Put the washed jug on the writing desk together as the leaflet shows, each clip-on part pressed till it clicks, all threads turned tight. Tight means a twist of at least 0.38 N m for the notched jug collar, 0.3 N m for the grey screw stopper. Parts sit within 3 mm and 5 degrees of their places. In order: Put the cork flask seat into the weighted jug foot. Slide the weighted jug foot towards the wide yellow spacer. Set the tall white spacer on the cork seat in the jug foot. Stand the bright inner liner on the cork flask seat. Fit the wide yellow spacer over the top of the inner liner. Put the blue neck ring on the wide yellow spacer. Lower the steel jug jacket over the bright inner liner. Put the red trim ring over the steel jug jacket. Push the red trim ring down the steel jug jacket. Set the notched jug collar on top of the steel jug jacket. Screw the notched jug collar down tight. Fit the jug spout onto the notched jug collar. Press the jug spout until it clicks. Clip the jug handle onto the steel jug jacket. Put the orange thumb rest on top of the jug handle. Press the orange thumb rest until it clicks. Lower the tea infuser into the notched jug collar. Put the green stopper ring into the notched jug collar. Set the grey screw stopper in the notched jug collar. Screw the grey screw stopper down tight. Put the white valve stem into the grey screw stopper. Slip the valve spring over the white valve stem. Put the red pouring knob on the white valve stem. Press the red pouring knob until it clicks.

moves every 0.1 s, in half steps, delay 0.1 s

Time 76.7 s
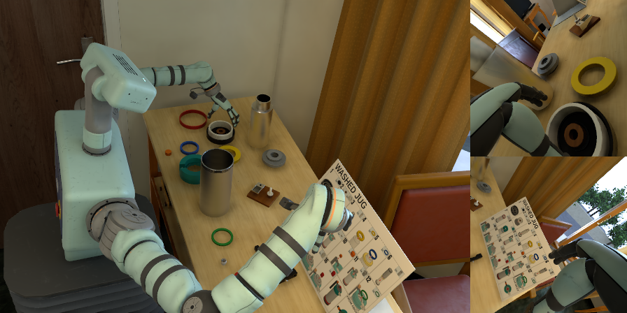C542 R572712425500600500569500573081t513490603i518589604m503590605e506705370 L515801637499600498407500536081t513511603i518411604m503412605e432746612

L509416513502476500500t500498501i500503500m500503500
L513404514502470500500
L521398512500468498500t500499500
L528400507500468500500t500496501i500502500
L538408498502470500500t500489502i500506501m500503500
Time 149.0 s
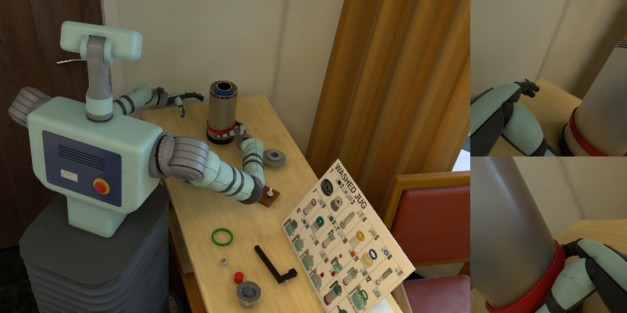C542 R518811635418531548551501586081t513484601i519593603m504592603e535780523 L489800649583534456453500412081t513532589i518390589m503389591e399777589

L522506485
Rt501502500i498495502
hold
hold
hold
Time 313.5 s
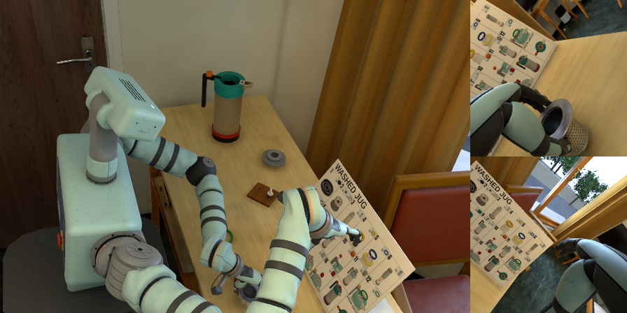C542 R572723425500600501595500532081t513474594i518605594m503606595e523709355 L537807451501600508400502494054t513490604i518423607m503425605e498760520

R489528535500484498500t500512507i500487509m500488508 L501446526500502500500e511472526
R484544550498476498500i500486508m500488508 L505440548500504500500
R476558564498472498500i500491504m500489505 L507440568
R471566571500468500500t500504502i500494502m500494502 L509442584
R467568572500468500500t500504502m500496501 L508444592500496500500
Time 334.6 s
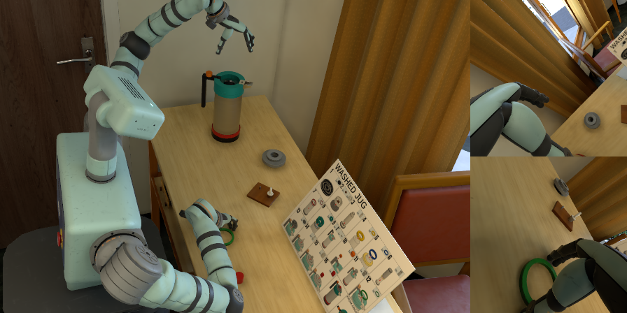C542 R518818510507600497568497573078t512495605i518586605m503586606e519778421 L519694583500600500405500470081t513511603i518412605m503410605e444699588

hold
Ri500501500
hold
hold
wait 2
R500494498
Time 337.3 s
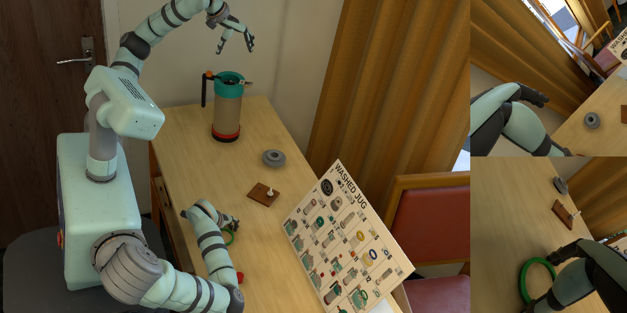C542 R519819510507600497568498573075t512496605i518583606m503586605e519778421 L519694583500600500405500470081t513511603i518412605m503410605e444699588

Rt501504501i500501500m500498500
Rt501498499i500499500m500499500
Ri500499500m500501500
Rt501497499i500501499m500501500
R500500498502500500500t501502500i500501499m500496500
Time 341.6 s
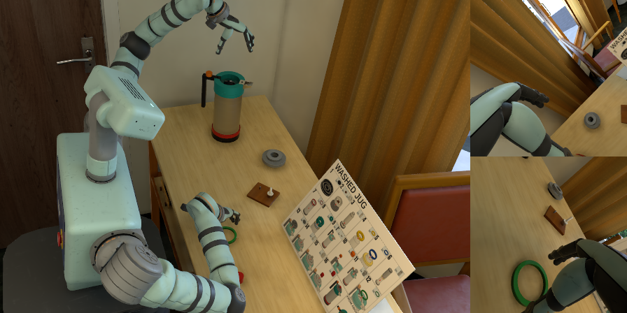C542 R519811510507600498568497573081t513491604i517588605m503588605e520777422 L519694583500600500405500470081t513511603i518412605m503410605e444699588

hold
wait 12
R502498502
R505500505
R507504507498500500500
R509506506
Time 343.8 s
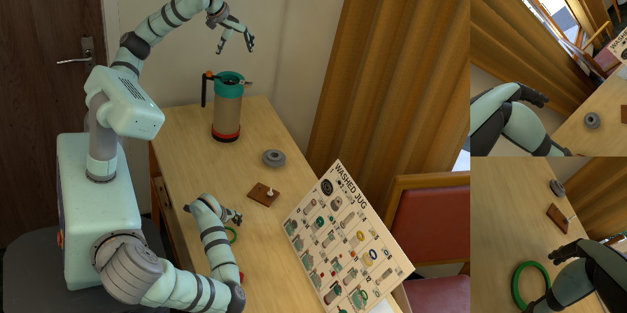C542 R521815512507600497568498573081t513491604i517588605m503588605e520777423 L519694583500600500405500470081t513511603i518412605m503410605e444699588

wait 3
R498506498t500503501i500497501m500497500
R498514498502498500500t500506501m500498500
R500516498t500510502i500495501m500497500
R500516498t500501500i500501500m500499500
Rt500497499i500500499
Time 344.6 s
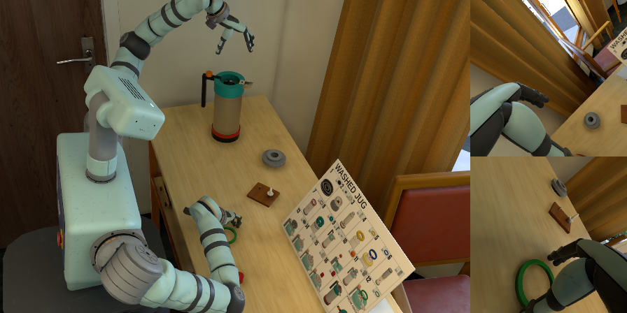C542 R521818512507600497568497574075t513497605i517584606m503586605e520777422 L519694583500600500405500470081t513511603i518412605m503410605e444699588

hold
R497500496t500496499
Ri500501500
hold
Rt500498500
hold
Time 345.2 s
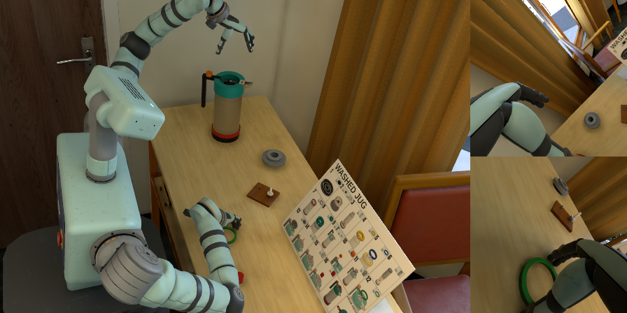C542 R521819512507600497568498574080t512493604i517585605m503585605e519778422 L519694583500600500405500470081t513511603i518412605m503410605e444699588

R500498498500500498500
R500500498
R500500498500502500500
R499500496500502500500t500501500
hold
Rt501502500
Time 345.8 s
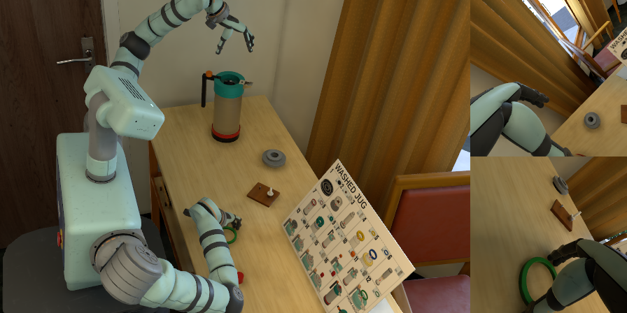C542 R521819512507600496568498573080t512492604i517585605m503585605e519778423 L519694583500600500405500470081t513511603i518412605m503410605e444699588

R500500498m500499500
Rt501503501
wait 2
Rt500508501i500495500m500494500
R500502498502500500500i500494500
Rm500494500
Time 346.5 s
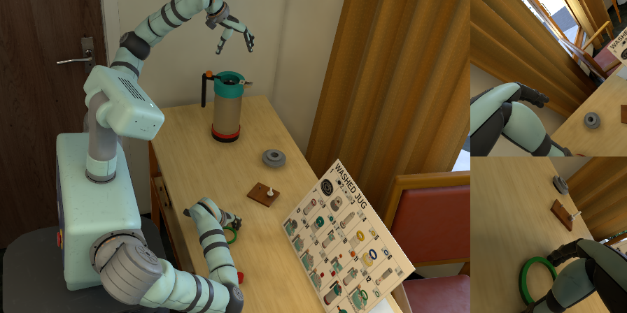C542 R521819512507600496568498573077t512493604i517582605m503582605e519778423 L519694583500600500405500470081t513511603i518412605m503410605e444699588

Ri500494500m500494500
R500502498t500508501i500494501m500494501
Ri500494501m500494501
Ri501494500m500495500
Rt501508501i501496500m500495500
R499500496t501505501i500496500m500498500e506494501
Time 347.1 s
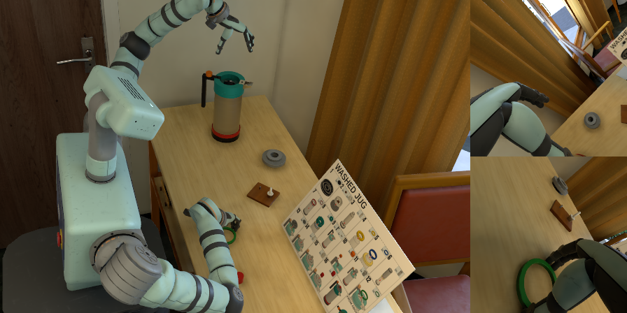C542 R521819512507600497568498573067t512495604i517576605m503574605e519778423 L519694583500600500405500470081t513511603i518412605m503410605e444699588

R499496496t501503501i500495500m500501500
R500488498
R500482498t500506501i500498500m500498500
R498486498t500512501i500496500m500496499
R498492498t500517501i500493500m500495499
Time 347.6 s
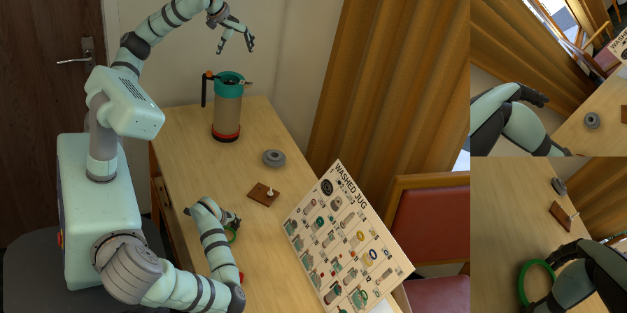C542 R521817511507600497568497573065t513496604i518574605m503574605e520777423 L519694583500600500405500470081t513511603i518412605m503410605e444699588

Rt500515501i500492500
hold
Ri499491500m500494500
hold
hold
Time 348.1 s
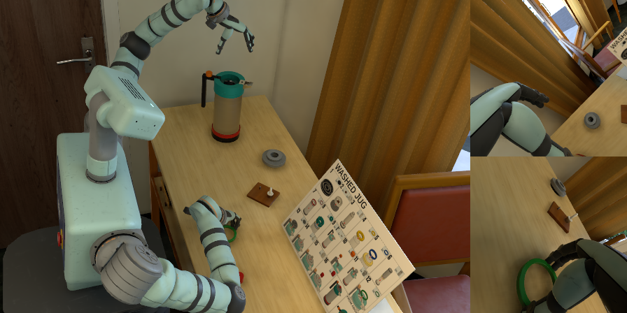C542 R521817512507600497568497573063t512498604i518574605m503574605e520777423 L519694583500600500405500470081t513511603i518412605m503410605e444699588

hold
hold
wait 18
R501488494500498500500 L504502489t500495502i500503501m500505500
R506474489 L512510477t500492502m500501500
R516452478500498500500 L522522459t500488503i500505502m500502501
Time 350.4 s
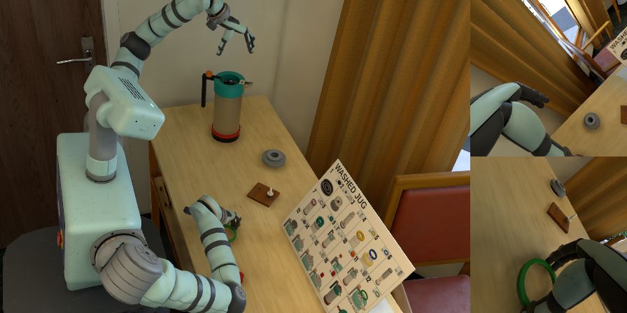C542 R521815511507600497568497574063t512498604i518574605m503574605e520776422 L520695581500600500405500470081t513509604i518414605m504413605e444699588

R522432467500496500500 L534532444t499498500i500501500m500500499
R527418460500494500500e535468471 L544540432500498500500t499497501i500501500m500502500
R530408457500494500500e539458470 L546546425t500494501i500503501m500504500
R532404457500496500500e537454472 L548548425t500503499i500499499m500502500
R530402457500496500500 L548550425
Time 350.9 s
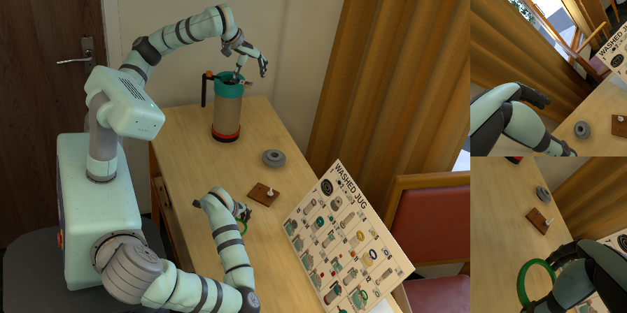C542 R529795502507600498564497577063t512498604i518574605m503573605e528770415 L531706565499600500405500469071t513500606i518417606m504415605e453702587

R529410460498496500500t499513501m501495499 L546550424500498498500
R526420464498496500500 L546548424
R519438474500496500500 L548546423
R513458481 L548548423e569528466
R506478489 L548548423
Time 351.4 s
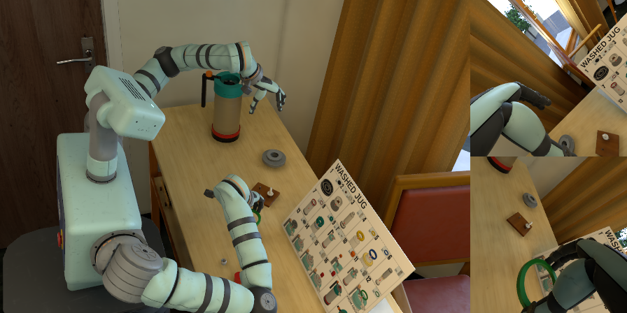C542 R536774493507600498561497579063t511498604i518574605m503573605e536757408 L545721544500600500405500468076t512506604i518419607m504415605e469707581

L546548425500498500500
R498496498 L546548425
L548548425
R498496498 L548548425500500498500
L546550425
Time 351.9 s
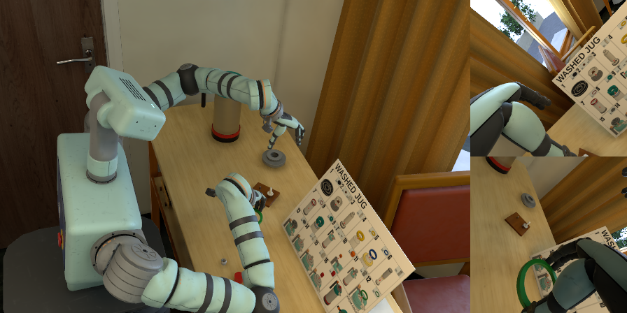C542 R536773492507600498561497579063t511498604i518574605m504573605e537756407 L559735524499600500406499467076t513506604i518419607m504415605e486713569

Rt501513501 L546550425500498498500e552538435
L546550425
L546550425
L547548427
L544544434
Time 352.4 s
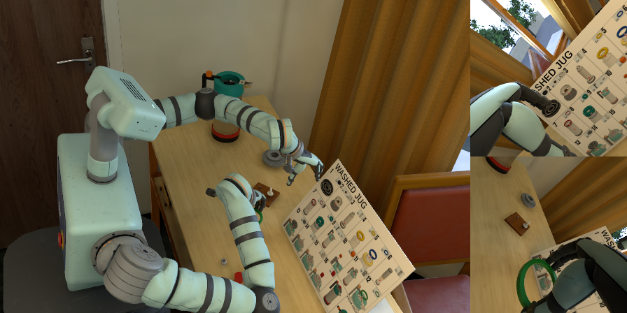C542 R536773492507600498561497579063t512498604i518574605m504573605e537756407 L573750503499600500406499466076t513506604i518419607m504415605e500721551

L538538444500498498500
L526528458
L517518472
L508506488
hold
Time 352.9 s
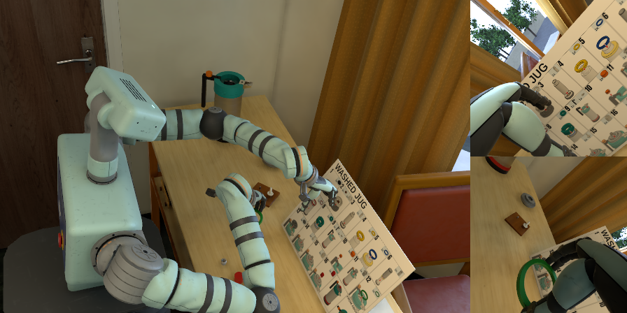C542 R536773492507600498561497579063t512498604i518574605m504573605e537756407 L582759491500600500406500465076t513506604i518419607m504415605e506725534

hold
hold
Rt502513501m500495500
hold
R496498503 L497498505
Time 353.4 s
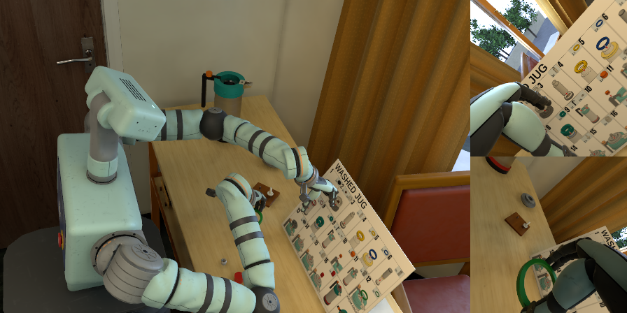C542 R536773492507600498561497579063t512498604i518574605m503573605e537756407 L582759491500600500406500465076t513506604i518419607m504415605e506725534

hold
hold
hold
R498496498
B502504506
B506512519
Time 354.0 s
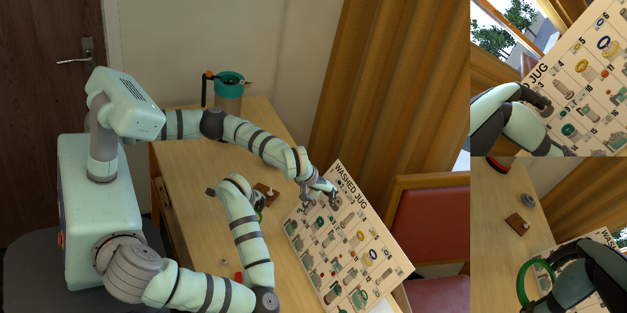C542 R536773492507600498561497579063t513498604i518574605m503573605e537756407 L582759491500600500406500465076t513506604i518419607m504415605e506726534

B511522534
Rt499513501 B515531547
B518539558
B519544565
B520546569
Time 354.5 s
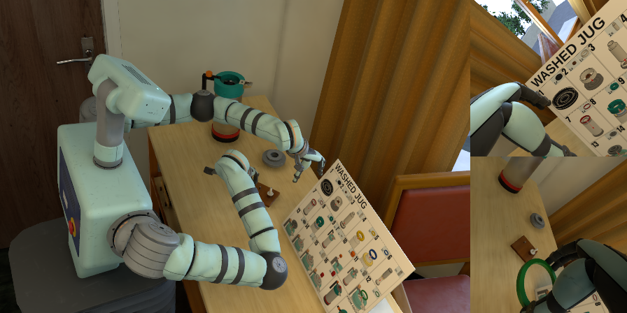C542 R530773527507600499547498588063t512498604i518574605m503573605e546756450 L576759535500600500414500449076t513506604i518419607m504415605e490726568

B520545569
B519542565
B517537556
B514531546
B510522533
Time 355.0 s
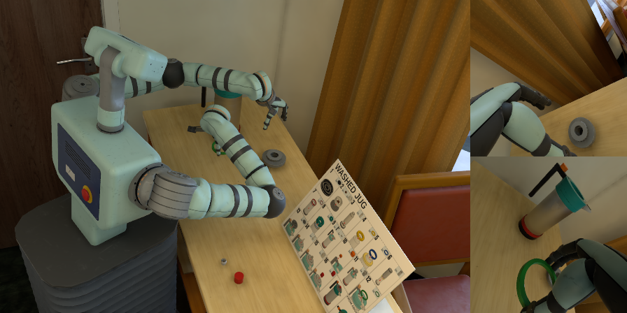C542 R513773571508600500526498596063t512498604i518574605m503573605e546756492 L555759588500600500427500432076t513506604i518419607m504415605e468726597

B505511518
L502494487
hold
hold
hold
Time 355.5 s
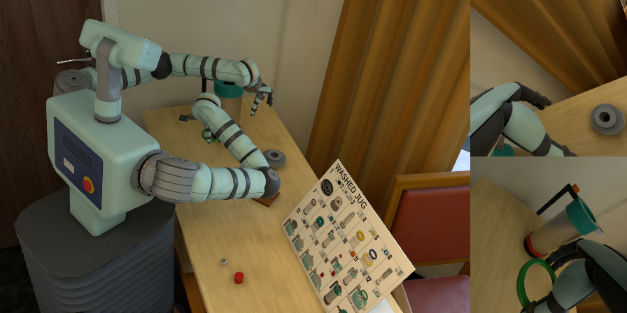C542 R506773581507600501520497598063t512498604i518574605m503573605e545756506 L547759601500600500432500427076t513506604i518419607m504415605e460725606

hold
hold
hold
hold
hold
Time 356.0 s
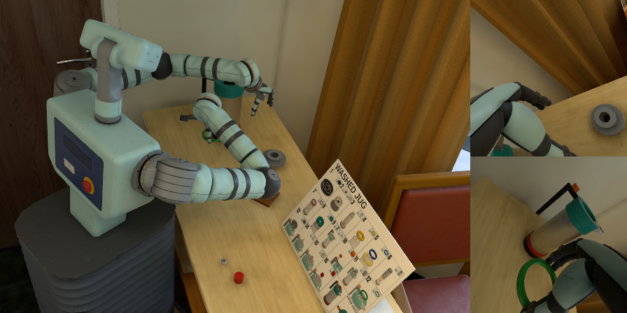C542 R506773582507600501520497598063t512498604i518574605m503573605e544756506 L547759601500600500432500427076t513506604i518419607m504415605e460726606

hold
R498502500e504498499 L498504500
R498516500e515498503 L498518500e506532501
R498534500e524506507 L498534500e509560506
R500546502498500502500e526516509 L500548500498500502500e512572510
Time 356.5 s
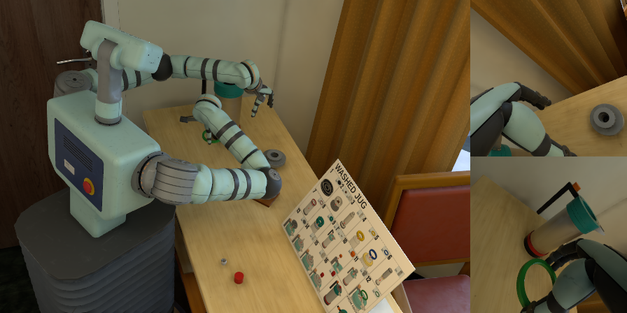C542 R506776581507600501520497598063t512498604i518574605m503573605e547756507 L547762601500600500432500427076t513506604i518419607m504415605e461733607

R502552502e524522509 L500554502e510574510
R500546498e522524510 L498548500e509568513
R495536497e521522514 L495538497e511560512
R496532499e520520516 L495530497e511554514
R498532498e522518516 L495530497e511554514
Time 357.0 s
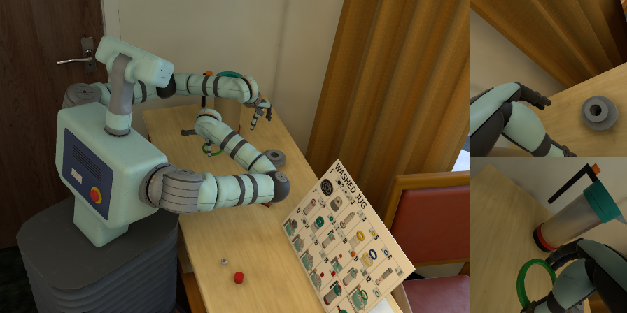C542 R506789582506600501520498598063t512498604i518574605m503573605e552761509 L548776602499600499432499427076t513506604i518419607m504415605e463748610

R498528498e522510518 L498526498e513552514
R496516499502500498500e520498520 L498514498502500498500e513542514
R495500497e513484514 L495496497e508518509
Re505486503
R495492497
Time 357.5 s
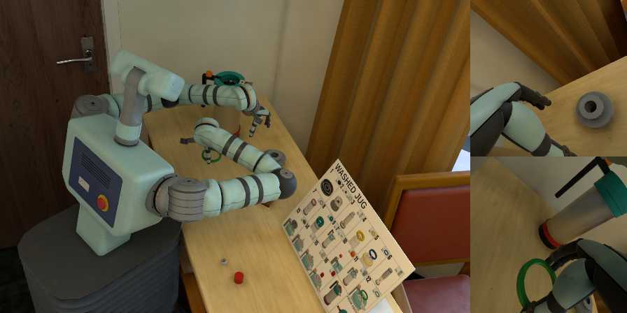C542 R506796582507600501520497598063t512498604i518574605m503573605e558761514 L548782602500600500432500427076t513506604i518419607m504415605e466759614

hold
hold
hold
Le497474507
Le493446516
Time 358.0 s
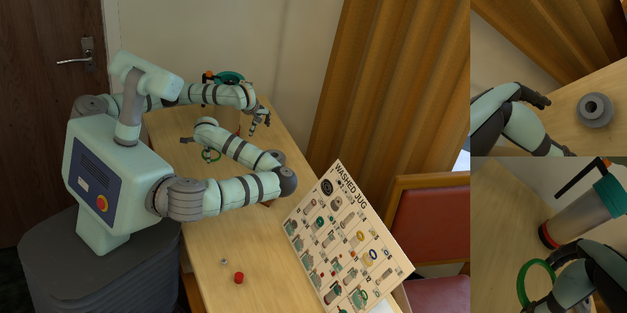C542 R506795582507600501520497598063t512498604i518574605m503573605e558760514 L547781601500600500432500427076t513506604i518419607m504415605e465756614

Le493438514
Le493440507
Le495448503
hold
hold
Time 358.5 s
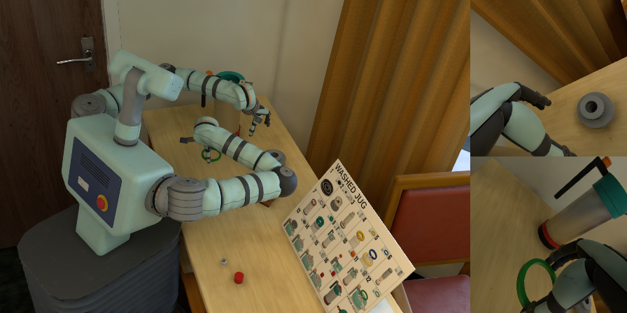C542 R506795581507600501520497598063t512498604i518574605m503573605e558760514 L547781601500600500432500427076t513506604i518419607m504415605e463742616

hold
hold
R498498498 L502490502500496500500
L509482504500490500500
L518474507500486500500
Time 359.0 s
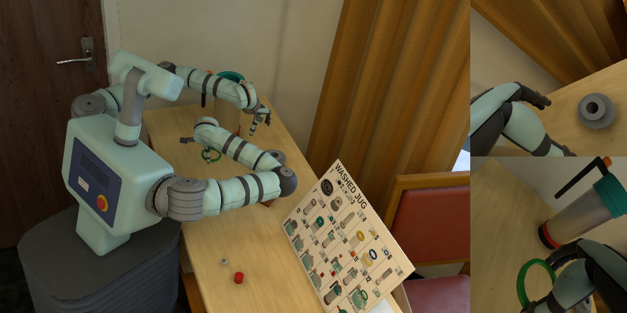C542 R506795581507600501520497598063t512498604i518574605m503573605e558760514 L548779602500600500434500425076t513506604i518419607m504415605e464741615

L527472511500484500500
L532486508500484500500
L533508504502488500500
L536536499
L538560496
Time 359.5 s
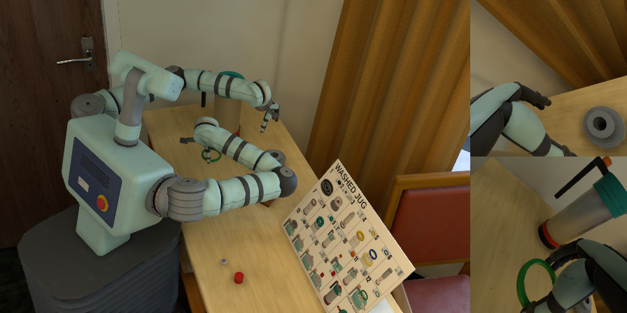C542 R506795581507600501520497598063t512498604i518574605m503573605e558760514 L557778604499600500443499418076t513506604i518419607m504415605e471739607

L532578496500506498500
L524586495500514498500
L514584497502518498500
L506574499502518498500
L502554498500514498500
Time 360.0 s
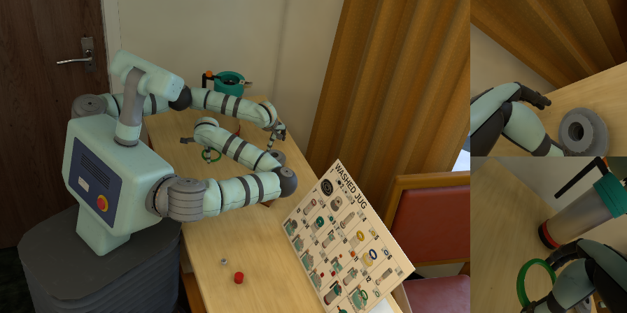C542 R506795581507600501520497598063t512498604i518574605m503573605e558760514 L565801603500600500436500423076t513506604i518419607m504415605e475752600

L498536498500508500500
L496518499
hold
hold
R498488490500496500500
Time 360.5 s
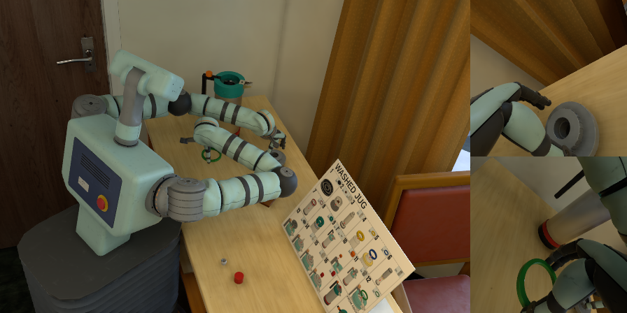C542 R506795581507600501520497598063t512498604i518574605m503573605e558760514 L565808603499600500432500427076t513506604i518419607m504415605e475757600

R498476480500490500500
R501458463500484500500
R502440449500478500500
R504426440500472500500
R508416437498470500500
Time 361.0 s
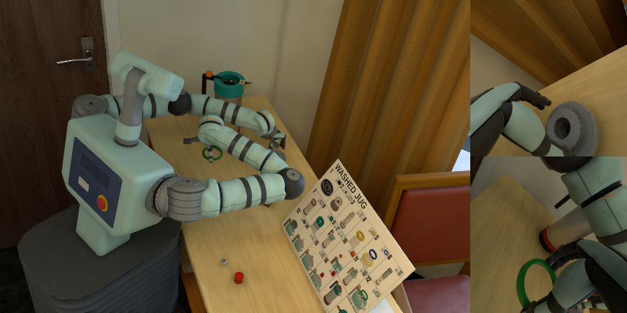C542 R507785572507600503505497600063t512498604i518574605m503573605e562755507 L565808603500600500432500427076t513506604i518419607m504415605e475757600

R511410441498472498500
R514406448498474498500e510456437
R518402458498476500500
R520400469498478500500
R524398487500480500500
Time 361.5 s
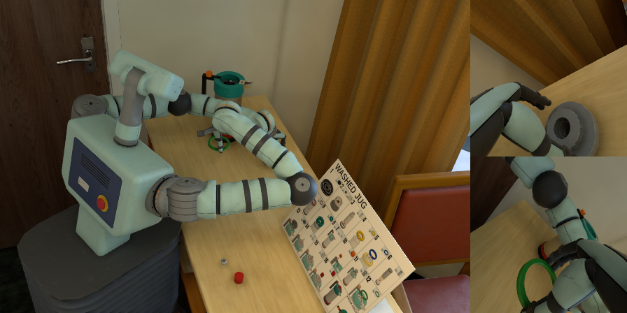C542 R512757557507600504478498598063t512498604i518574605m503573605e565738486 L565808603499600500432500427076t513506604i518419607m504415605e475757600

R527398505500482500500
R530404527498486500500
R528412549500490500500e490476553
R526426568500494500500
R523442583
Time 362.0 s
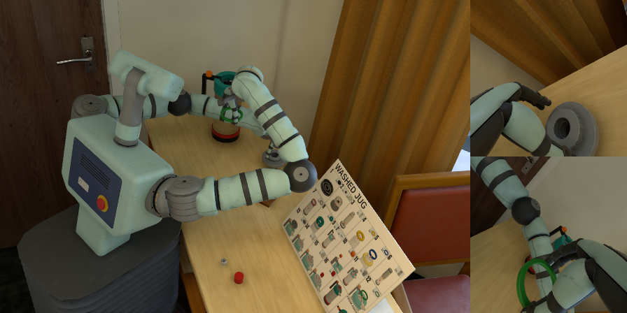C542 R520734565505600504467498594063t512498604i518574605m503573605e563730490 L565808603499600500432500427076t513506604i518419607m504415605e475757600

R518456592
R514468599502504498500
R508478602502508498500
R505486605502512498500
R501496606504516497500
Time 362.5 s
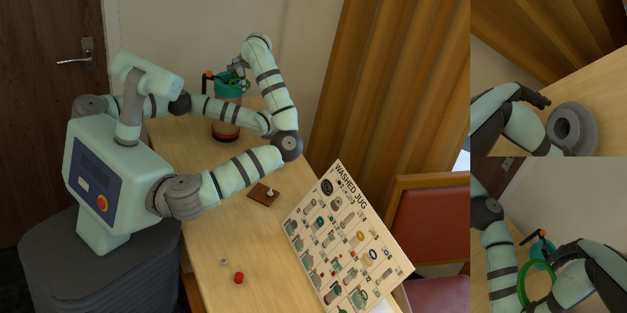C542 R525725591505600503469499595063t512498604i518574605m503573605e555724512 L565808603499600500432500427076t513506604i518419607m504415605e475757600

R497504607504518497500
R493510606502520498500
R488518604502524498500
R484530601504526497500
R480540596504528497500
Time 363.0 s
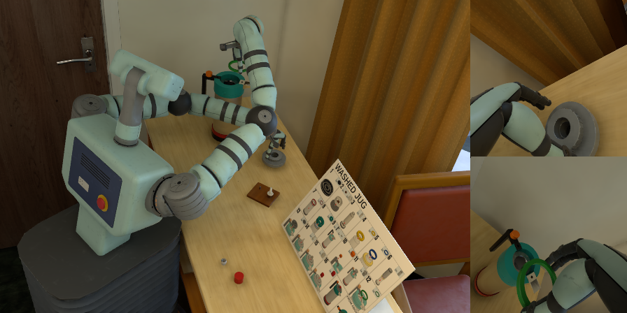C542 R524728620506600502487499599063t512498604i518574605m503573605e539721533 L565808603499600500432500427076t513506604i518419607m504415605e475757600

R480554584504530497500
R479566569504530497500
R483574548504528497500
R487574529502526498500
R492560512502518500500
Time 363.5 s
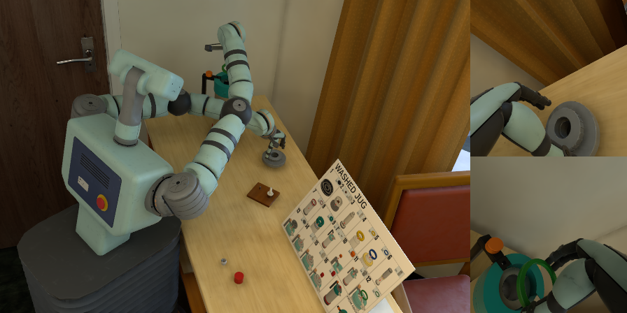C542 R519745640507600501514498599063t512498604i518574605m503573605e522725546 L565808603500600500432500427076t513506604i518419607m504415605e475757600

R496542501502510500500
R497520496
hold
R497498496
hold
hold
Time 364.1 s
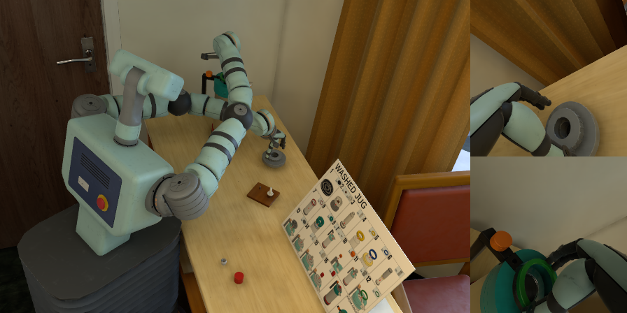C542 R519753641508600501520498598063t512498604i518574605m503573605e523730547 L565808603500600500432500427076t513506604i518419607m504415605e475757600

hold
R499496496
R499496494
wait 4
R497500496
R497502496
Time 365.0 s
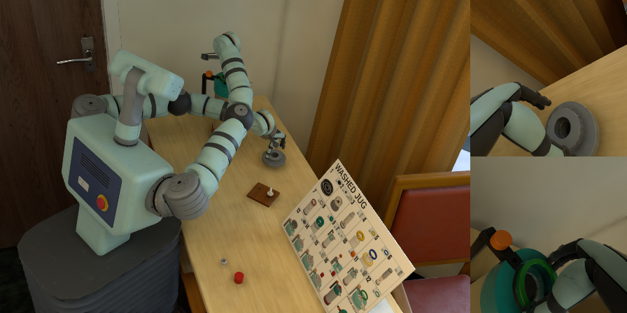C542 R519753640508600501520498598063t512498604i518574605m503573605e523730547 L565808603500600500432500427076t513506604i518419607m504415605e475757600

R498506498
R498506498
hold
hold
hold
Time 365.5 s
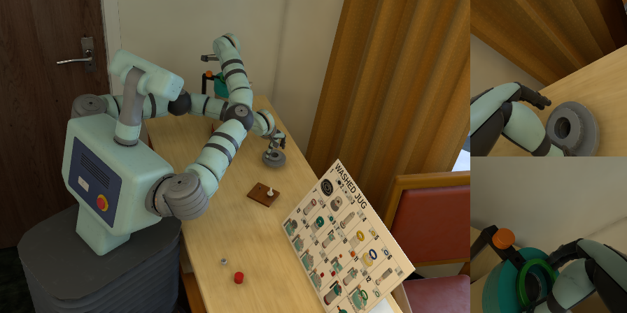C542 R519755641508600501520498598063t512498604i518574605m503573605e524731547 L565808603500600500432500427076t513506604i518419607m504415605e475757600

Rt501506501i500496500m500498500 L498508498t500494500i500498499m500505500
Rt500499500i500499500m500499500 L498518498500500498500
Ri500501500m500501500 L497520496t500494500i500498499m500505500
Rt500499500i500502500m500502500 L497516496t500495500i500497498m500505500
Rt500499500i500503500m500503500 L495508497t500494500i500497498m500505500
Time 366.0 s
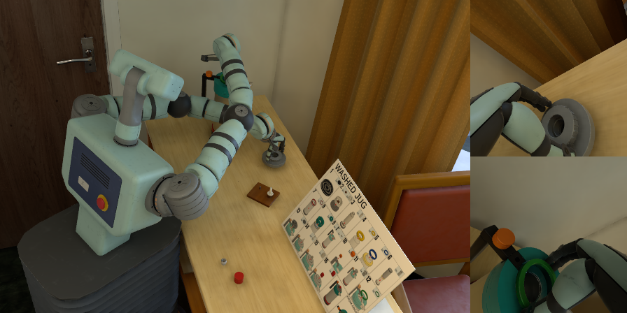C542 R519755641508600501520498598066t512496604i518575605m503574606e524731547 L565812603500600500432500427066t513499604i518421607m504421605e475759599

R497494495t500498500i500503500m500503500 L496500499t500494500i500496498m500505500
R497480496t500495499i500509500m500510500 Lt500495500i500492498m500505500
R499468496t500497500 Lt500495500m500505500
R503468485t501500500 Lt500495500m500505500
R510470469500502500500 Lt500501500m500505500
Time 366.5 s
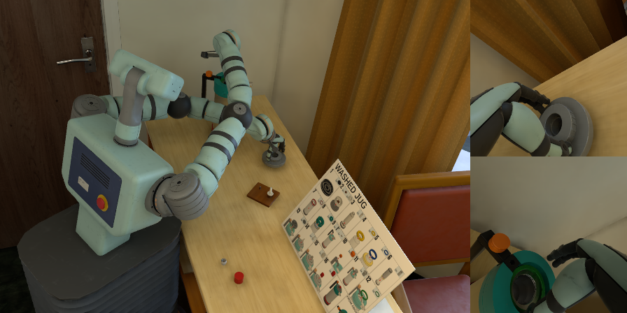C542 R519750640508600501520498598081t512491604i518585605m503584606e522729547 L565813603500600500432500427059t513493604i517414605m504428605e475760599

R520466447500504502500 Lt500499500i501500500m500501500
R528458425501504504500 Lt500489499i500507502m500503500
R531454412498504502500 Lt501477497i500514503m500505499
R534452405498504502500 Lt502471495i499518503m500509499
R534452405498504502500 Lt501475495m500512498
